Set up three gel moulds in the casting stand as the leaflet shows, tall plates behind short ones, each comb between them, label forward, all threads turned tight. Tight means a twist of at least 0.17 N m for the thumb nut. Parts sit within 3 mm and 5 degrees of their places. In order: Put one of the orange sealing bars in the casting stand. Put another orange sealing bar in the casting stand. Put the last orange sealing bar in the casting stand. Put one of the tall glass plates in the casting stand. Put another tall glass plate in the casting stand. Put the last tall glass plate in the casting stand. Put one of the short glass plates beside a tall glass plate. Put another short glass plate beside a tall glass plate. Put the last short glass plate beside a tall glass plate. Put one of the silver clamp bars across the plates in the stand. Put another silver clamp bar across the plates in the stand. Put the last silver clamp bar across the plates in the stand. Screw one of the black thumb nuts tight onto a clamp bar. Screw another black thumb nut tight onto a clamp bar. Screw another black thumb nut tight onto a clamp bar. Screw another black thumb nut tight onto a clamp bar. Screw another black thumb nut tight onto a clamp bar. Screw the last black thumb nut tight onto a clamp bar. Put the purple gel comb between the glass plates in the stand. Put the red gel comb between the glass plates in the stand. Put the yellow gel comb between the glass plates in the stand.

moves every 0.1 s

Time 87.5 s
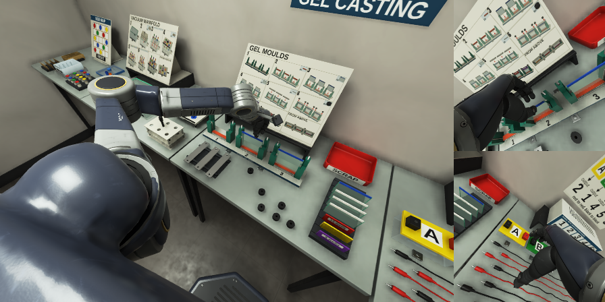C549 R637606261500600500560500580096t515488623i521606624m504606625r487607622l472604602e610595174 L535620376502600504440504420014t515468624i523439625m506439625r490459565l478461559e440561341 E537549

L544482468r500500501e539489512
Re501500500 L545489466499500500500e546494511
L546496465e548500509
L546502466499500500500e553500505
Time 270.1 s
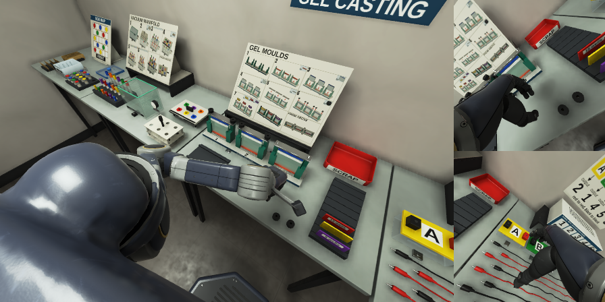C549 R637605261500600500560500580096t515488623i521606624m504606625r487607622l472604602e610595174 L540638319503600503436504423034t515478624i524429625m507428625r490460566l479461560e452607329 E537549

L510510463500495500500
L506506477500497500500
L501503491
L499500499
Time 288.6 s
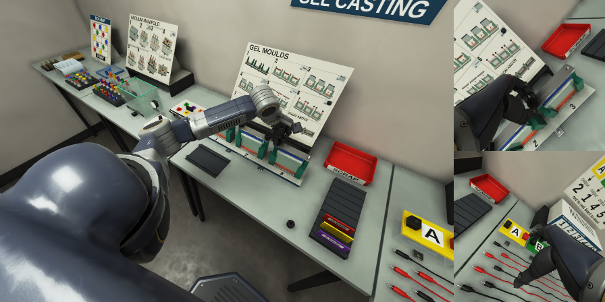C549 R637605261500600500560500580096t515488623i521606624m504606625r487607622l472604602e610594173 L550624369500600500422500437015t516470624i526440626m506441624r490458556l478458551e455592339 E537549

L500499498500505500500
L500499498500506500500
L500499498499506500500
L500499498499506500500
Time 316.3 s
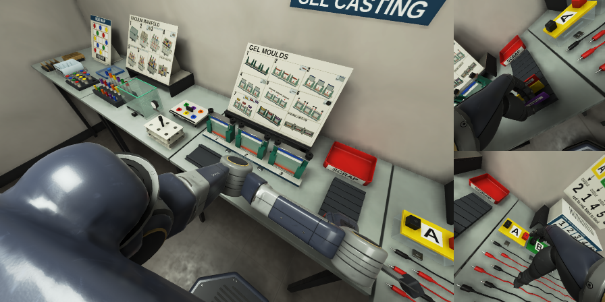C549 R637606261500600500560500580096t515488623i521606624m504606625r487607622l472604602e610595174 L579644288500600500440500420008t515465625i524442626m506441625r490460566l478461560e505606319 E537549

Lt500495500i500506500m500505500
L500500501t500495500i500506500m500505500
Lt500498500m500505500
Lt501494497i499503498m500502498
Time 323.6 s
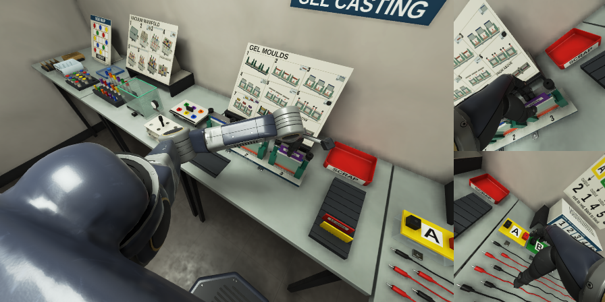C549 R637605261500600500560500580096t515488623i521606624m504606625r487607622l472604602e610595174 L560624357504600502442504419017t515468625i523437625m506436625r490459563l478460557e467597338 E537549

Lr500500502l500500502
L499498500i500499500r500500502
L500492498
L502485495i500502500m500501500l501500501
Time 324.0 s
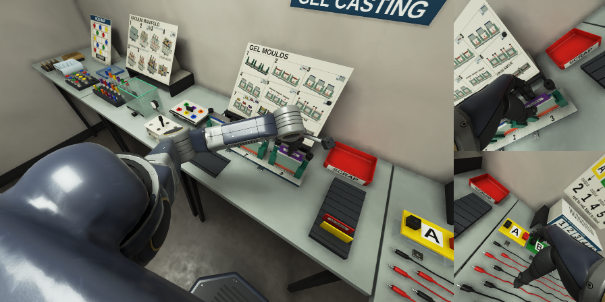C549 R637605261500600500560500580096t515488623i521606624m504606625r487607622l472604602e610594174 L560623357504600502442504419019t515468625i524434625m506435626r490460566l478460559e467596338 E537549

L509483485i500503500m500503500
L517485474500500501500i500503500
L524494461e533492500
L526504452499501501500e535497496
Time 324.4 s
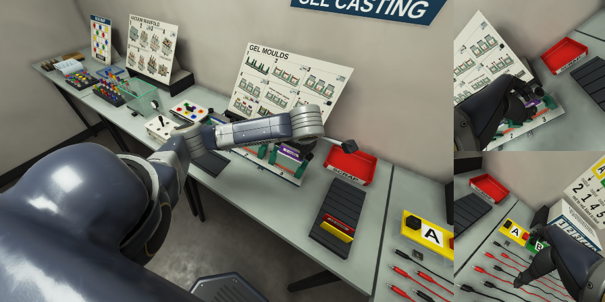C549 R637605261500600500560500580096t515488623i521606624m504606625r487607622l472604602e610595174 L567618346503600502442503419016t515468625i524438625m506437626r490460566l479460559e478593339 E537549

L525514449e535504491
L523520449499501501500e534508487
L521523449e533508484
L521523449500501501500e533507482
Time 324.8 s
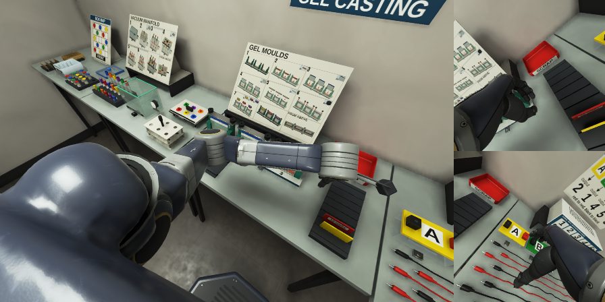C549 R637605261500600500560500580096t515488623i521606624m504606625r487607622l472604602e610594174 L578626323501600501441501419015t515468625i524438625m506438626r490460566l479460559e493595334 E537549

L521521450e534507479
L520518453499501500500e532505478
L516513462499501500500
L510508474
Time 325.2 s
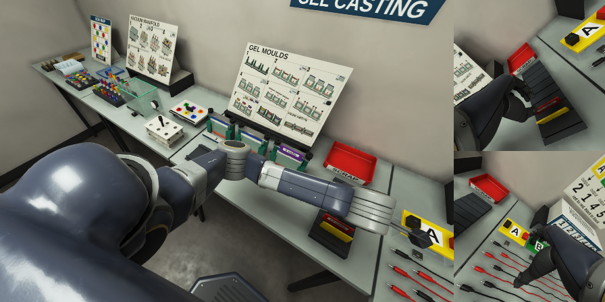C549 R637605261500600500560500580096t515488623i521606624m504606625r487607622l472604602e609594174 L587634303500600500440500420015t515468625i524438625m506438626r490460566l479460559e506598325 E537549

L504504487
hold
hold
hold
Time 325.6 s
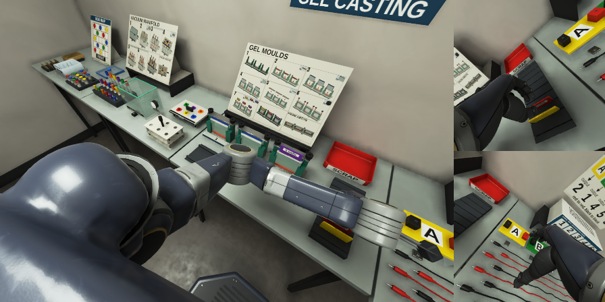C549 R637605261500600500560500580096t515488623i521606624m504606625r487607622l472604602e610594174 L589635300500600500440500420015t515468625i524438625m506438626r490460566l479460559e509598323 E537549

hold
hold
L499498500
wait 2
L498501501
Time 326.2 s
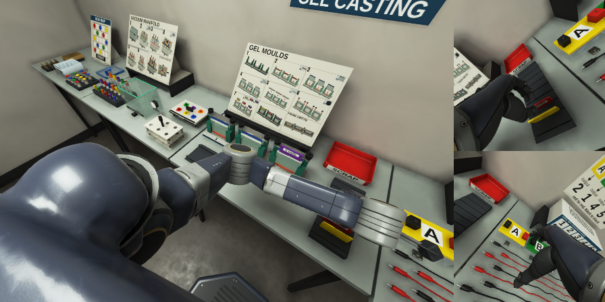C549 R637605261500600500560500580096t515488623i521606624m504606625r487607622l472604602e610594174 L589635300500600500440500420015t515468625i524438625m506438626r490460566l479460559e509598323 E537549

L498507502500501500500
L498514502
L498516502
L498513501t500495500i500504500m500505500
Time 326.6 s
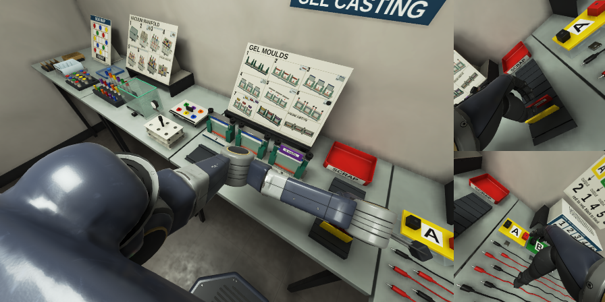C549 R637605261500600500560500580096t515488623i521606624m504606625r487607622l472604602e610594174 L589640301500600500439500421015t515468625i524438625m506438626r490460566l479460559e507600323 E537549

L498510500
L499508499500500500500t500494500i500505500m500506500
L499505500t500495500i500505500m500506500
Lt500495500i500505500m500506500
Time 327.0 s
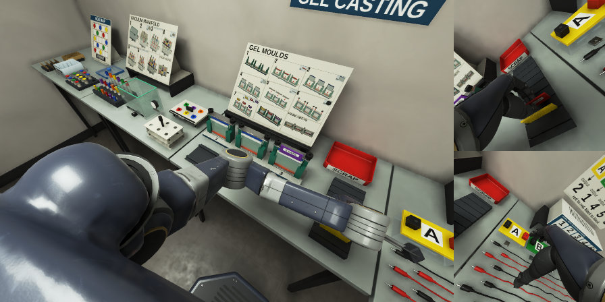C549 R637605261500600500560500580096t515488623i521606624m504606625r487607622l472604602e610594174 L588644301500600500439500421003t515462625i524443625m507444626r490460566l479460559e506602322 E537549

Li500505500m500503500
Lt500495499i499501500m500502499
Lt500490496i499503498m499505497r500500498l500500499
Lt501484494i498505497m499507496r500500497l500500497
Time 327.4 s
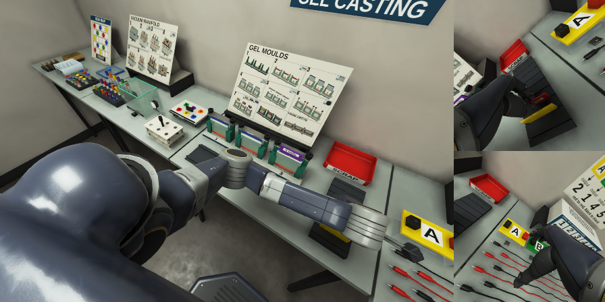C549 R637605261500600500560500580096t515488623i521606624m504606625r487607622l472604602e610594174 L588644301500600500439500421000t515461625i524445626m507446626r490460566l479460559e506602322 E537549

Lt501484494i499507497m499508496r500500497
Lr500500497l501500498
L499497499r500500497l501499498
L499490499i498506498r500500497l501499498e503493503
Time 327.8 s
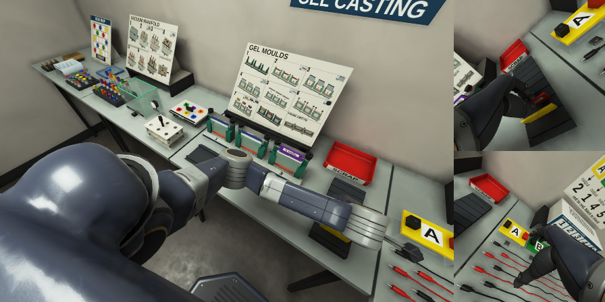C549 R637605261500600500560500580096t515488623i521606624m504606625r487607622l472604602e610594174 L588644301500600500439500421000t515460625i524446625m506446626r490460562l479460556e506602322 E537549

L498483501
L493484508t502485494r500500497l500500498
L486488515
L476488527501499499500r500499497l500500498
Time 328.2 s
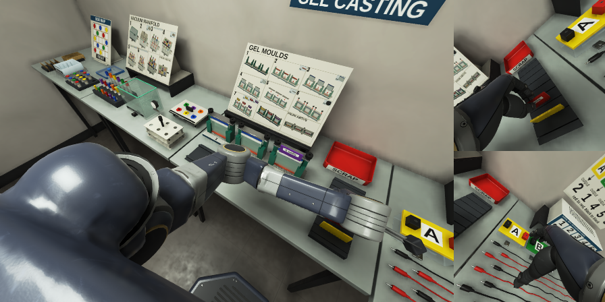C549 R637606261500600500560500580096t515488623i521606624m504606625r487607622l472604602e609595174 L586638304500600500439500421000t515460624i523445625m506446626r490460559l479459553e504600325 E537549

L467487536502499499500e463500521
L462486542502500499500e456499522
L461486544502500499500i499507497r500499499l500499499e452499519
L461486544502499499500e450499515
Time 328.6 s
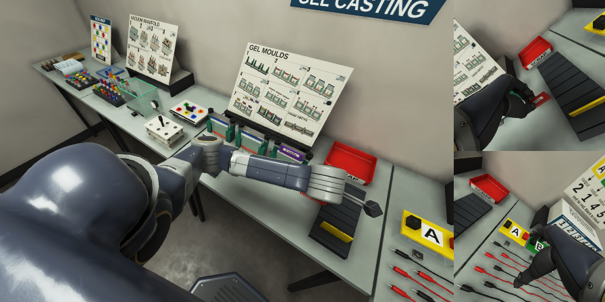C549 R637605261500600500560500580096t515488623i521606624m504606625r487607622l472604602e610594174 L571632322502600503440503420000t515460624i524445625m506446626r490459557l479459552e485600334 E537549

L460486544502499499500e449497511
L460486544502499498500t501485495r499499499e448497506
L460486544502499498500e449497502
L460487544502499499500e451496498
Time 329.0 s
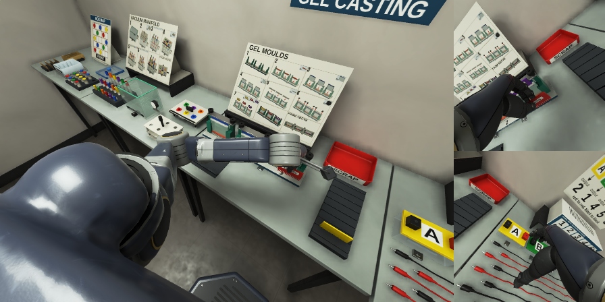C549 R637605261500600500560500580096t515488623i521606624m504606625r487607622l472604602e610595174 L553625342505600506441508420000t515460625i524446625m506446626r490458556l478458551e462599337 E537549

L461487545502499499500e454495495
L462488546502499499500e457495492
L462489546502499499500e461494491
L464491546502500499500e467495490
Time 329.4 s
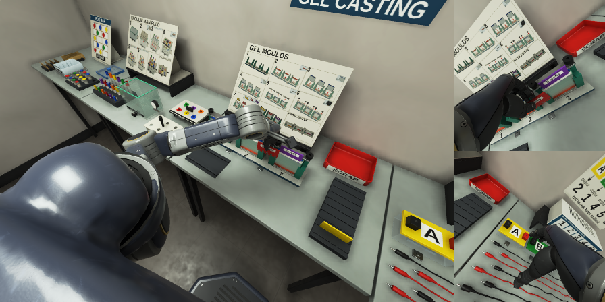C549 R637605261500600500560500580096t515488623i521606624m504606625r487607622l472604602e610595174 L537620362506599509442511419000t515460625i524446625m506446626r490458556l478458551e443597333 E537549

L468493545502500499500e474496491
L475494536502499499500e482496494
L482495525501499499500e489496496
L490497513
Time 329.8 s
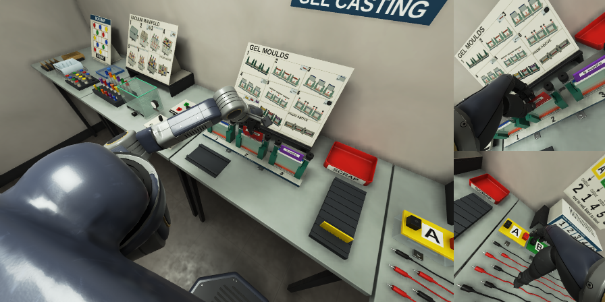C549 R637605261500600500560500580096t515488623i521606624m504606625r487607622l472604602e610594174 L526618378508599511443514419000t515460625i524446625m506446626r490458556l478458551e434595330 E537549

hold
hold
hold
hold
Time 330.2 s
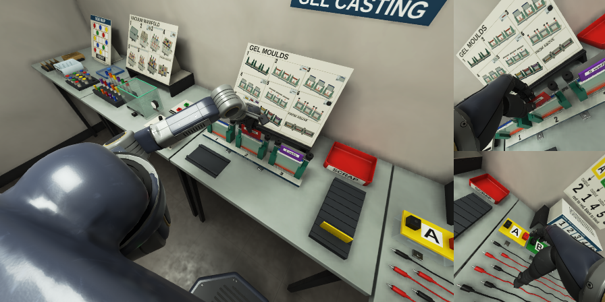C549 R637606261500600500560500580096t515488623i521606624m504606625r487607622l472604602e610595174 L525618379508599511443514419000t515460625i524446625m506446626r490458556l478458551e434595330 E537549

hold
L500500499
hold
L500500499
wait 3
L500501500501502500500
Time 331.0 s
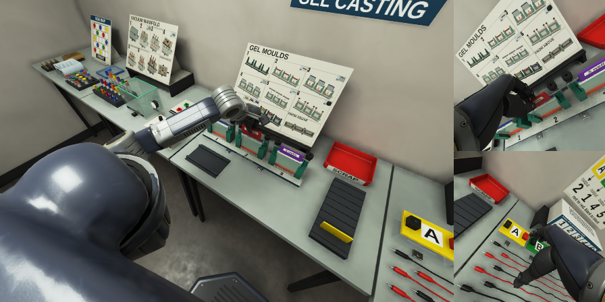C549 R637606261500600500560500580096t515488623i521606624m504606625r487607622l472604602e610595174 L525618379508599511443514419000t515460625i524446625m506446626r490458556l478458551e434595330 E537549

L501503501503504499500
L501503502503504499500
L502502503
L502502503
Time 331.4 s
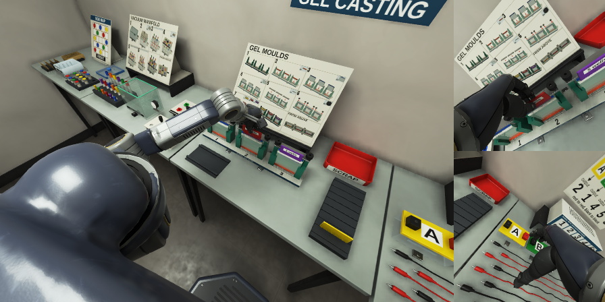C549 R637606261500600500560500580096t515488623i521606624m504606625r487607622l472604602e610595174 L526620380509599514439517422000t515460625i524446625m506446626r490458556l478458551e434596329 E537549

L501503501
L500504499499500500500
L499504499
L500505500498500502500
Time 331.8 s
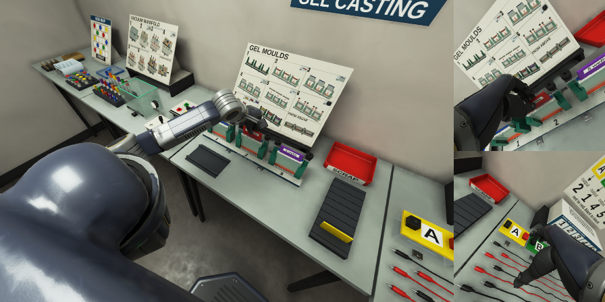C549 R637606261500600500560500580096t515488623i521606624m504606625r487607622l472604602e610595174 L526621381509599513439516422000t515460625i524446625m506446626r490458556l478458551e434597329 E537549

L500505501496500503500
L500504501495500503500
L500503500496500503500
L500502500498500502500
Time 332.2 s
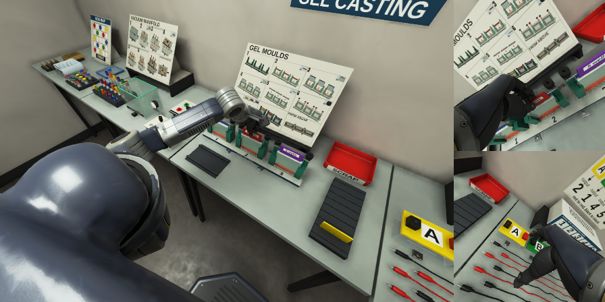C549 R637606261500600500560500580096t515488623i521606624m504606625r487607622l472604602e610595174 L527624381504600506438508422000t515460625i524446625m506446626r490458556l478458551e436595331 E537549

L500502500499500501500
L499501499
L499501499
hold
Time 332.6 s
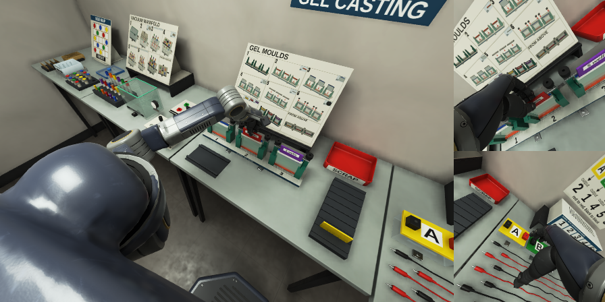C549 R637606261500600500560500580096t515488623i521606624m504606625r487607622l472604602e610595174 L527624381503600506438507422000t515460625i524446625m506446626r490458556l478458551e437595332 E537549

hold
Lt500492498i499503499m500504498
Lt500499500i500501500m500500501
Lt500501500i500498500m500498500
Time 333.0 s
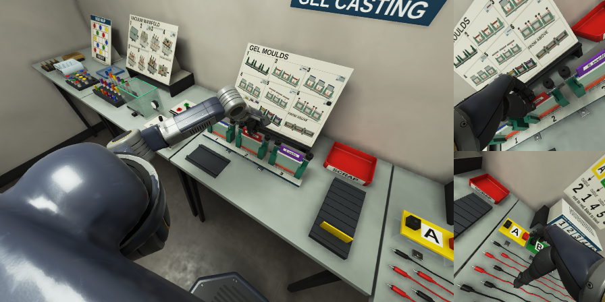C549 R637606261500600500560500580096t515488623i521606624m504606625r487607622l472604602e610595174 L527624381503600506438507422000t515461625i524445625m506446626r490458556l478458551e437595332 E537549

Lt500502500i500497500m500497500
Lt500503499i500496500m500495500
Lt500507499i500492500m500492500r500501502l500501502
Li500491500m500492500r501503503l500502504
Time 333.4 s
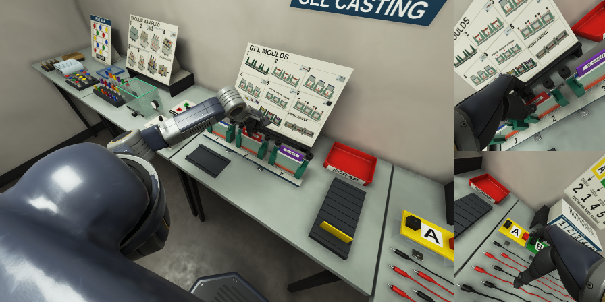C549 R637606261500600500560500580096t515488623i521606624m504606625r487607622l472604602e610595174 L527624381503600506438506422008t515465625i524441625m506442625r490458557l478459552e437595332 E537549

Lt500504500i500492500m500493500r500501506l500501503
Lt500501500i500494500r500500504l501502503
Li500497501r500500503l501502503
Lm500499501r500500502l501501503
